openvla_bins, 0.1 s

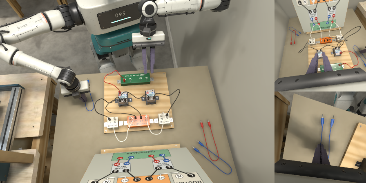R -300 44 991, 2 41 91, 98 -20 7, 2. L 52 -97 796, 5 82 56, -100 7 -1, 19. Base. Camera 930, -2 -40 -91

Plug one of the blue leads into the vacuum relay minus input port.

128 127 125 128 128 128 0 120 126 130 128 128 128 37 128 128 128
